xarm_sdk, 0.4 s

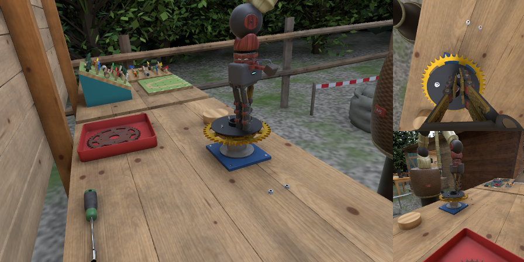R 664 165 128, 1 0 -100, 65 76 0, 7. Base. Camera 715 882 435, 12 -90 -41, -99 -10 -8
arm.set_servo_cartesian([663.6, 164.8, 127.9, 179.7, 0.3, 139.7])
arm.set_gripper_position(42)
base.move(0.0, 0.0, 0.0)

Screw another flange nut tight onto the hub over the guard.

arm.set_servo_cartesian([663.8, 165.3, 128.0, 179.4, 0.3, 100.6])
arm.set_gripper_position(120)
